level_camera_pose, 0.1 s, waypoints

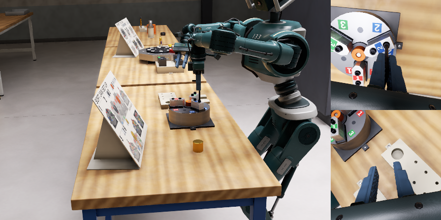R 65 493 2154, -26 77 -58, -91 1 42, 26. L 132 514 1816, 1 100 -1, -5 -1 -100, 6. Base. Camera 692, -1 32 95, 100 2 0
R516623789474577442409501542026 L533629704501600499495499400006 B500500500

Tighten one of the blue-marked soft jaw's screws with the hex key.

R516623788473577443410500543026 L533629704500600500467500406000
